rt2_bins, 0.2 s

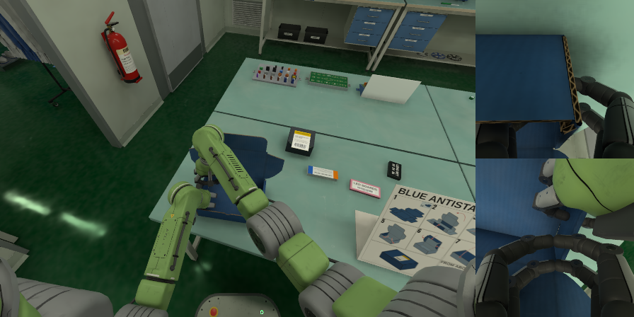R 543 113 919, 7 10 -99, -17 98 9, 0, tips 19 -7 131, 18 5 131, -18 6 132, -18 -6 132. L 500 138 848, 45 -6 -89, 17 98 2, 5, tips 19 14 131, 18 -7 125, -18 -6 125, -18 15 130. Base. Head 0 52. Camera 108 1 1608, 62 0 -79, 0 -100 0

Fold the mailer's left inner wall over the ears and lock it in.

0 127 130 118 128 128 132 255 128 128 128 128 128 128 128 128 128 128 128 128 128 128 128 128 128 128 255 128 128 128 128 128 128 128 128 128 128 128 128 128 128 128 128 128
